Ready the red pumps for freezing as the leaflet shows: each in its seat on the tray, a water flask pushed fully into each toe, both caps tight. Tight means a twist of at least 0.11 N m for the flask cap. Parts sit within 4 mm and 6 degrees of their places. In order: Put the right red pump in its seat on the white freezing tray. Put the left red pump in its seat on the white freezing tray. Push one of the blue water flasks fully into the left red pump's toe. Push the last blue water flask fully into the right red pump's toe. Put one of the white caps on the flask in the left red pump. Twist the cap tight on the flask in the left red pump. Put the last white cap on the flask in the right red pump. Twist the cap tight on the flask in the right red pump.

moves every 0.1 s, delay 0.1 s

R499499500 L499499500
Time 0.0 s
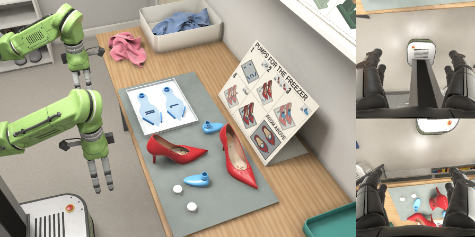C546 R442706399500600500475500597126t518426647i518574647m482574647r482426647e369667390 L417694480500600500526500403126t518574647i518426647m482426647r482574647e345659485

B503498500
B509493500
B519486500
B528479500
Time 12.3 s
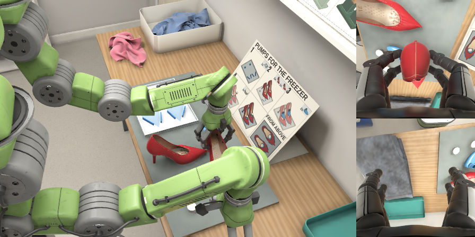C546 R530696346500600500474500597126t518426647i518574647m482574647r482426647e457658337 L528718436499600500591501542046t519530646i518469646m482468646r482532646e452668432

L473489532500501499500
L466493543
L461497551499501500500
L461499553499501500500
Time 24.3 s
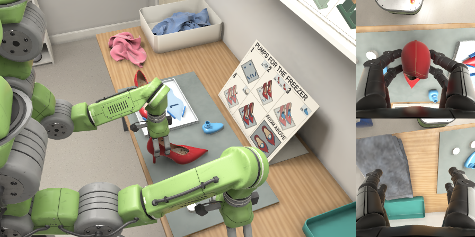C546 R530696346500600500475500597126t518426647i518574647m482574647r482426647e458659337 L482734442500600500471500596046t519531646i518468646m482467646r482531646e407686429

L499479500
L499472500
L499472499
L499481499
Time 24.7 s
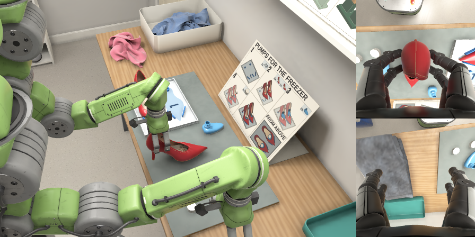C546 R530696346500600500474500597126t518426647i518574647m482574647r482426647e458659337 L482726442500600500471500596046t519531646i518468646m482467646r482531646e408683430

L500492500
L499498500
hold
L499498501500501500500
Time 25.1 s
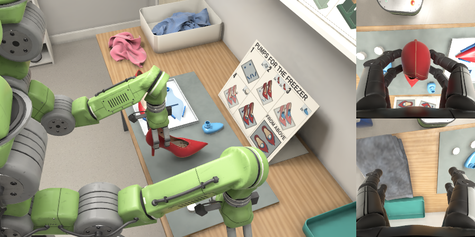C546 R530696346500600500475500597126t518426647i518574647m482574647r482426647e458659337 L482722442500600500471500596046t519531646i518468646m482467646r482531646e409682430

L500494509500504500500
L500489519500509499500
L501488534500516499500
L502490548501522499500
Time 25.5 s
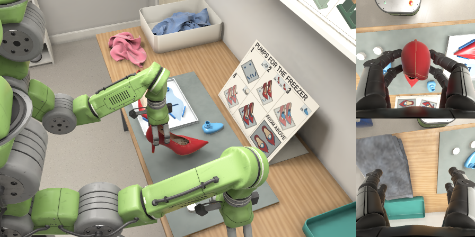C546 R530696346500600500474500597126t518426647i518574647m482574647r482426647e458659337 L482720447500600500480500598046t519531646i518468646m482467646r482531646e411680431

L503493557501525499500
L504495560500527499500
L503498561501528499500
L503499562501528499500
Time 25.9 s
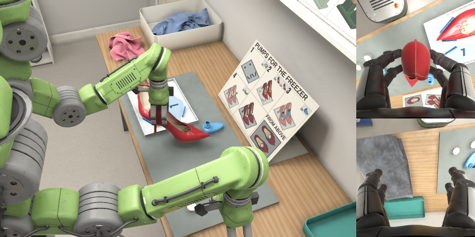C546 R530696346500600500475500597126t518426647i518574647m482574647r482426647e458659337 L484718470500600499516501599046t519531646i518468646m482467646r482531646e419675437

L503500561501528499500
L504500561501528499500
L503501561501529499500
L503502562501528499500
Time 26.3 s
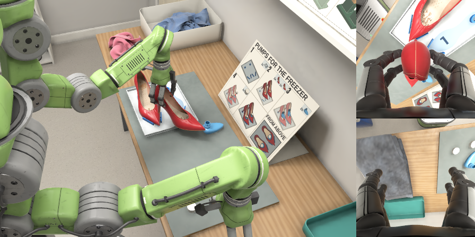C546 R530695346500600500475500597126t518426647i518574647m482574647r482426647e458659337 L485719495500600498553501585046t519530646i518468646m482468646r482531646e428671450

L503504561501528498500
L504505561501528498500
L503507558501527499500
L503509554501525499500
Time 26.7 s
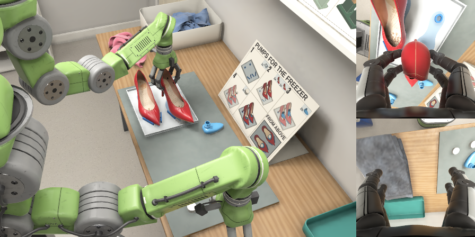C546 R530695346500600500475500597126t518426647i518574647m482574647r482426647e458659337 L487721520500600497582501558046t519530646i518468646m482468646r482531646e437663467

L502511541501519499500
L502511527501512498500
L501507512501506498500
hold
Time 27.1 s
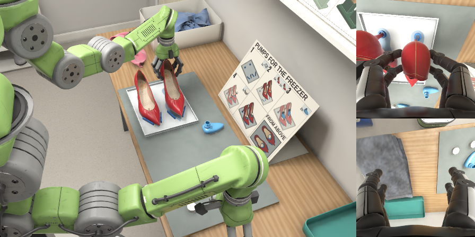C546 R530695346500600500474500597126t518426647i518574647m482574647r482426647e457659337 L488727536500600497593501537046t519530646i518468646m482468646r482531646e441658477

hold
L499498497501500500500
hold
hold
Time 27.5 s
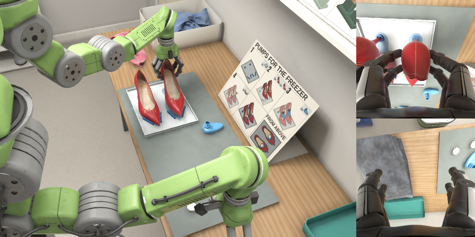C546 R530695346500600500475500597126t518426647i518574647m482574647r482426647e458659337 L488727536500600498593500536046t519530646i518468646m482468646r482531646e440659476

hold
hold
hold
L500497498
hold
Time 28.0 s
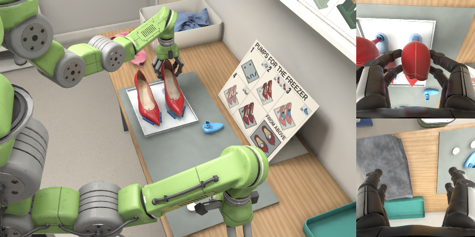C546 R530695346500600500475500597126t518426647i518574647m482574647r482426647e458659337 L488727536501600498593500536046t519530646i518468646m482468646r482531646e440659476

L500498498499500500500
hold
L499498499
L498501499499501499500
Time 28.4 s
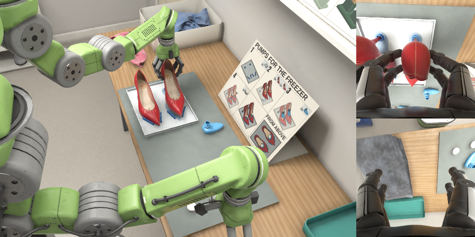C546 R530695346500600500475500597126t518426647i518574647m482574647r482426647e458659337 L488727536500600497593501536046t519530646i518468646m482468646r482531646e441659477

L497505499498501498500
L497508499498501498500
L498508499
L499507499t499474491i501539484m501542482r501460483
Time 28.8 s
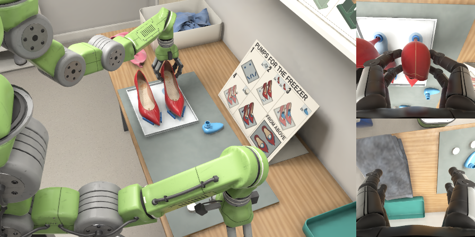C546 R530695346500600500474500597126t518426647i518574647m482574647r482426647e458659337 L488729536502600495594500534046t519530646i518468646m482468646r482531646e440659477

L499507498
L499504498
L499502498
Li501539484m501542482r501460483
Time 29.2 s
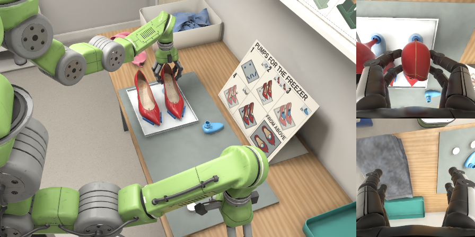C546 R530695346500600500475500597126t518426647i518574647m482574647r482426647e458659337 L488732536502600495594499534046t519531646i518468646m482468646r482531646e440660477

Li501539484m501542482r501460483
Li501539484m501542482r501460483
L499500499500500500500t500486497i501521495m501523494r501478494
Lt500501500i500501500m500501500r500499500
L498499499i500499500m500499500r500501500
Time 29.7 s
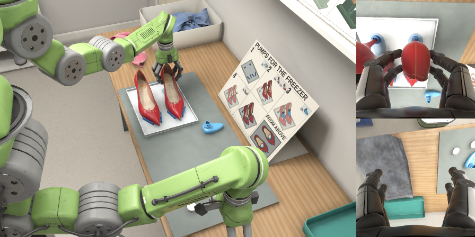C546 R530695346500600500475500597126t518426647i518574647m482574647r482426647e458659337 L488732536502600496594499534048t519531646i518468646m482467646r482532646e440660477

Lt500501500i500499500m500499500r500501500
Lt500501500i500498500m500498500r500501500
Lt500502500i500498500m500498500r500502500
Lt500509500i500491500m500491500r500508500
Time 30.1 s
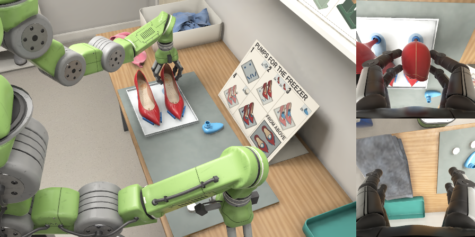C546 R530695346500600500475500597126t518426647i518574647m482574647r482426647e458659337 L488732536502600495594499534052t519534646i518466646m482465646r482535647e440660477

Li500492500m500493500r500509500
Li500494500m500495500r500506500
hold
hold
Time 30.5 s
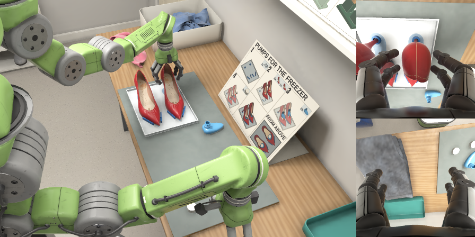C546 R530695346500600500474500597126t518426647i518574647m482574647r482426647e458659337 L487732536502600495594499534068t519542646i518458646m482458646r482542647e440660477

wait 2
L500491499
L499481499
L499468498
L499459498
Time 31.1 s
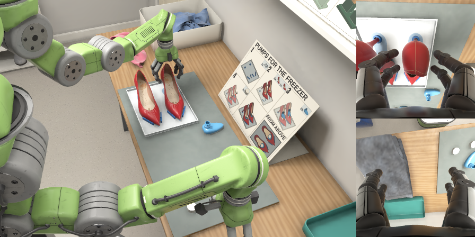C546 R530695346500600500475500597126t518426647i518574647m482574647r482426647e458659337 L487726536502600496594499535068t519542646i518458646m482458646r482542647e440659477

L500456499
L499462499
L499476499
hold
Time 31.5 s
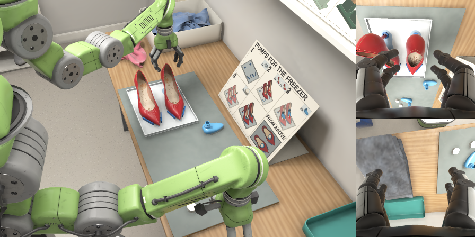C546 R530695346500600500475500597126t518426647i518574647m482574647r482426647e458659337 L488712536503600496594499534068t519542646i518458646m482458646r482542647e440654477

hold
hold
L503500487500501500500t500497500i500503500m500503500r500497500
L506501473500502500500t500491500i500508500m500508500r500492500
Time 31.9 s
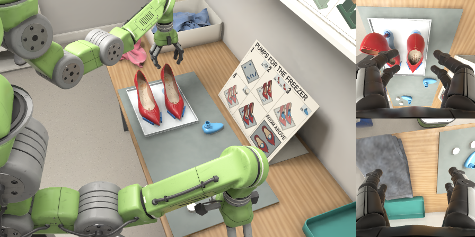C546 R530695346500600500474500597126t518426647i518574647m482574647r482426647e458659337 L488711536502600495594499534068t519542646i518458646m482458646r482542647e440654476

L511504456499504500500t500488500i500512500m500512500r500488500
L514505446499505500500t500488500i500512500m500512500r500488500
L515506440498505500500t500489500i500512500m500512500r500488500
L516506438498505500500t500493499i500510498m500510498r500490498
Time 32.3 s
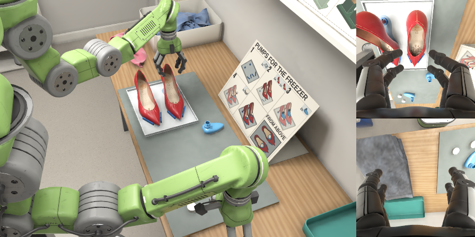C546 R530695346500600500475500597126t518426647i518574647m482574647r482426647e458659337 L493713515502600495596499528041t519528646i518471646m482471647r482529647e438660464

L516507438498506500500t500499500i500501500m500501500r500499500
L516508438498506500500t500499500i500502500m500502500r500497500
L516508439498505500500t500489497i500515496m500515496r500485496
L516507439498505500500t500499501i500501501m500501501r500499501
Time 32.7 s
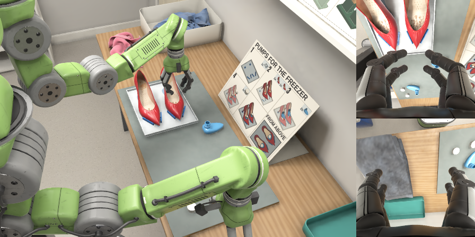C546 R530695346500600500475500597126t518426647i518574647m482574647r482426647e458659337 L499716493502600493598500521034t519525646i518475646m482475646r482525646e436666451

L516508439498505500500t500496500i500506499m500506499r500493499
L516508439498506499500t500505502i500493502m500493502r500507502
L516508439497506499500
L516509439497505500500i500495501
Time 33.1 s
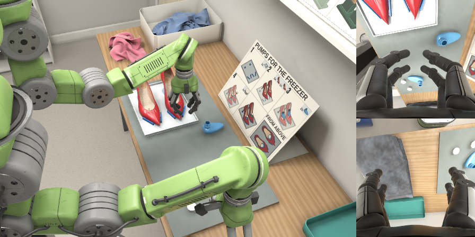C546 R530696346500600500474500597126t518426647i518574647m482574647r482426647e458659337 L507720465501600491599500513028t519523646i518479646m482479646r482521646e435669442

L516509439498505500500e505502483
L516509439498505499500
L516510440498505499500
L516511440498505499500
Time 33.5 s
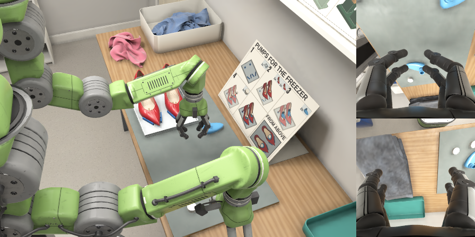C546 R530695346500600500475500597126t518426647i518574647m482574647r482426647e458659337 L513723443500599489600500507031t519524647i518476646m482477646r482523646e438671434

L516512441498505500500
L515514445498505500500
L512515457498504499500
L508514470498503499500
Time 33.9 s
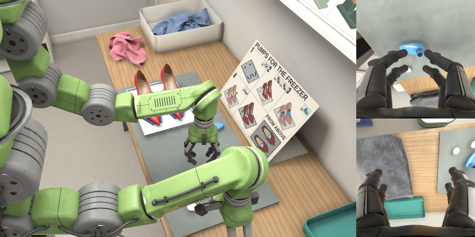C546 R530696346500600500475500597126t518426647i518574647m482574647r482426647e458659337 L519729419499599487600501499031t519524647i518476646m482477646r482524646e443672428

L503509485
hold
hold
L499498501500500499500
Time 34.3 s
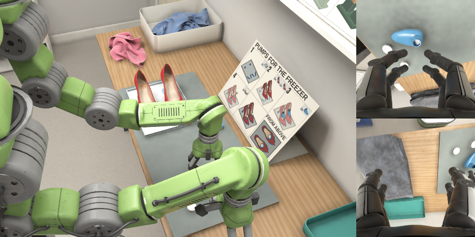C546 R530696345500600500474500597126t518426647i518574647m482574647r482426647e457659337 L521733413499599486600501498031t519524647i518476646m482477646r482524646e444672427

hold
L500501501
L500508502
L500515503
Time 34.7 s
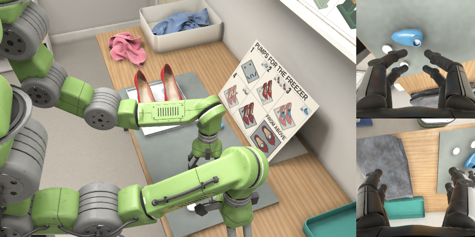C546 R530696345500600500475500597126t518426647i518574647m482574647r482426647e458659337 L521733414499599486600500498031t519524647i518476646m482477646r482524646e444672427

L500520503500501499500
L500522503
L499520502
L499514501t500497500i500502500m500502500r500498500
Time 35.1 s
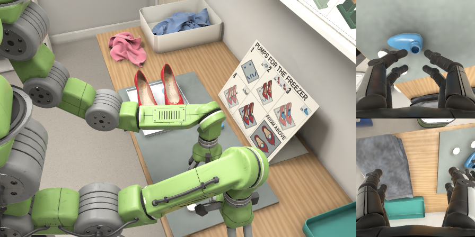C546 R530696346500600500475500597126t518426647i518574647m482574647r482426647e458659337 L522741415500599486600500496031t519524647i518476646m482477646r482524646e445674427

L499508500t500495500i500508500m500508500r500492500
L499503500t500495500i500510500m500509500r500494500
Lt500495500i500505500m500504500
Lt500495500i500498500m500504500r500495500
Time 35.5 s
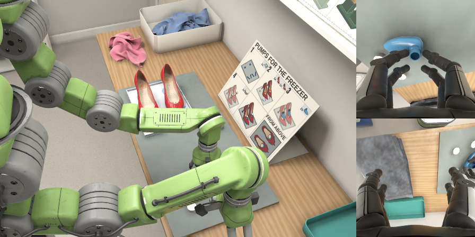C546 R530696345500600500475500597126t518426647i518574647m482574647r482426647e458659337 L522745415500599486600500497021t519519647i518482647m482483646r482518646e445675427

Lt500495498i500507497m500506498r500493498
Lt500495497i500510496m500507497r500492497
Lt500495497i500513496m500508497r500493497
Lt500494499
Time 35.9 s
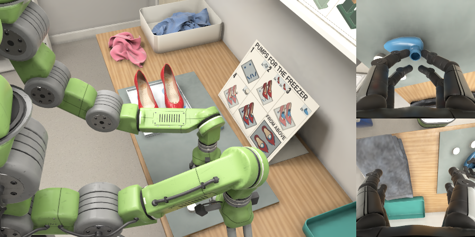C546 R530696346500600500475500597126t518426647i518574647m482574647r482426647e458659337 L522745415500599486600500497018t519517646i518483646m482490644r482510644e445675427

Lt500494499i500509498m500503500r500498500
Lt500493498m500501500
hold
hold
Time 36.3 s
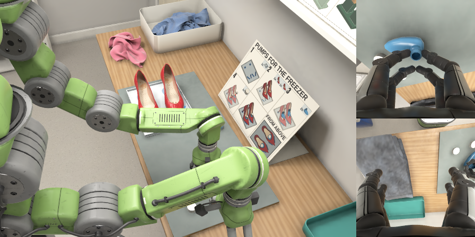C546 R530696346500600500475500597126t518426647i518574647m482574647r482426647e458659337 L522744415500599486600499497018t519517647i518484646m482493644r482508644e445675427

L499492500
L499484500
L499478500500500500500i500511496m500501500r500499499
L498478500t500493498i500512496m500502499r500497499
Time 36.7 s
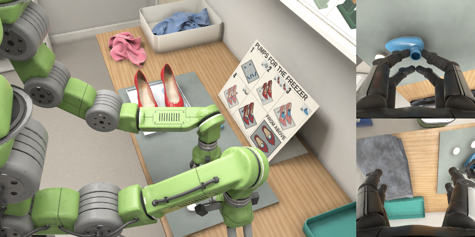C546 R530696346500600500475500597126t518426647i518574647m482574647r482426647e458659337 L522741415500599486600499497018t519517646i518483647m482493644r482508644e444674427

L499484500t500491497i500514495m500504499r500495498
Lt500490497i500515494m500505498r500495498
Lt500489496i500516494m500506498r500494498
Lt500488496i500518493m500507497r500493497
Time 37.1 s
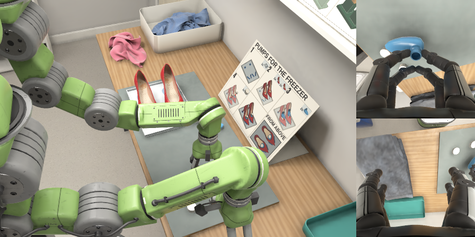C546 R530696345500600500475500597126t518426647i518574647m482574647r482426647e458659337 L521736415500599486600500497017t519517647i518484647m482494643r482507643e444673427

Lt500488495m500507497r500492497
Lt500489496i500517494m500506498r500494498
Lt500490496i500515494m500504498r500496498
L498500501i500514495m500503499r500497499
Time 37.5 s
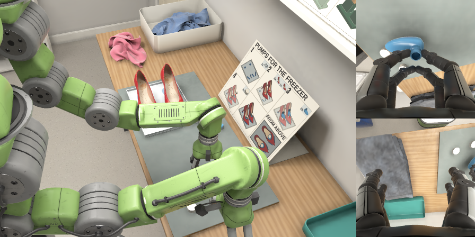C546 R530696346500600500475500597126t518426647i518574647m482574647r482426647e458659337 L522736415500599486600500497016t519517647i518484647m482494644r482506644e444673427

L498500501t500491497i500513495m500502499r500498499
Lt500492497i500512495r500499499
Li500511496m500501500
Lt500493497
L497495505500498499500r500499500
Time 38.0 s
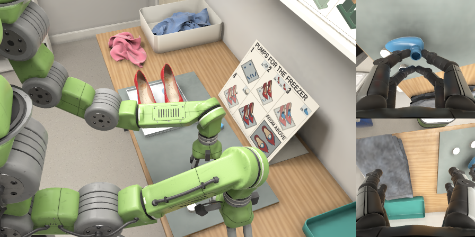C546 R530696346500600500475500597126t518426647i518574647m482574647r482426647e458659337 L521736415500599486600500497017t519517647i518484647m482493644r482507643e444673427

L495489513500494498500
L492484526500487497500t500491497i500513495m500503498r500497499
L488483541501480496500
L485484553501474494500m500503498r500496498
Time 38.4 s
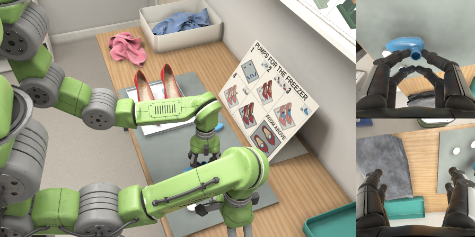C546 R530696345500600500474500597126t518426647i518574647m482574647r482426647e458659337 L520732422505599487600496509017t519517647i518484647m482494644r482507644e438675430

L484486558502472493500
L484487560503471493500r500497499
L484489559503470494500
L484490560504470495500
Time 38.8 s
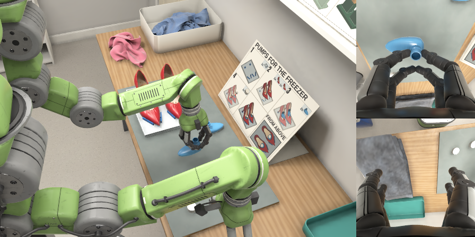C546 R530695346500600500475500597126t518426647i518574647m482574647r482426647e458659337 L514726446519598494587486547017t519517647i518484647m482494643r482507643e427678434

L485490560505470495500
L485491560506470495500
L485492560507470495500
L484493560507470496500
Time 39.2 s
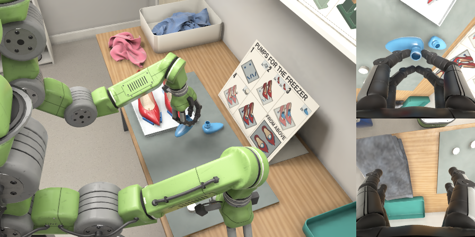C546 R530696346500600500475500597126t518426647i518574647m482574647r482426647e458659337 L507722474526596512555476580017t519517647i518484647m482494643r482507644e422680437

L485494559507469497500
L485495560508469498500
L486496560509469499500
L486497559508470499500
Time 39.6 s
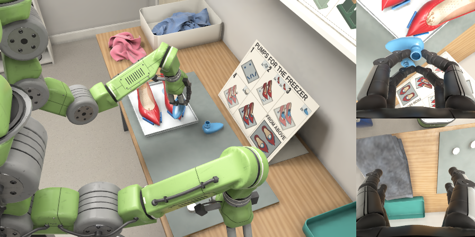C546 R530695346500600500475500597126t518426647i518574647m482574647r482426647e458659337 L502720496522593528521467592017t519517647i518484647m482494643r482507644e424680441

L487499557508471499500
L489503549507475500500
L492507536506482501500
L495507522504489501500
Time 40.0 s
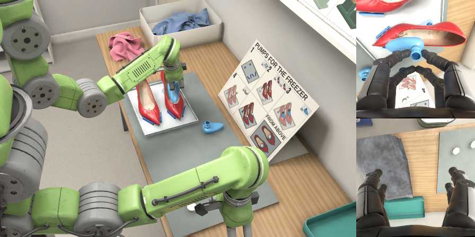C546 R530695346500600500475500597126t518426647i518574647m482574647r482426647e458659337 L497721518509590543486459590017t519517647i518484647m482494643r482507644e430678448

L497503509
hold
hold
hold
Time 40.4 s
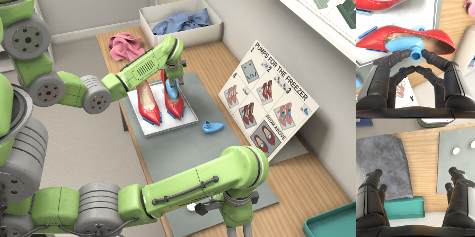C546 R530695346500600500475500597126t518426647i518574647m482574647r482426647e458659337 L496722522505589545480456588017t519517647i518484647m482494643r482507644e431678448

hold
hold
L501500499
hold
hold
